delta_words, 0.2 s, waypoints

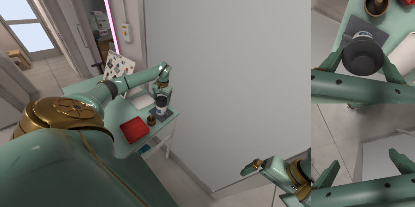R 336 413 59, 0 100 0, -66 0 75, 110. L 39 461 518, 0 100 0, -84 0 54, 82. Base. Head 49 43. Camera 579, 0 68 73, 100 0 0

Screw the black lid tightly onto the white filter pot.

R right 1 L right 0 tipaway 0 close 10 B500500500
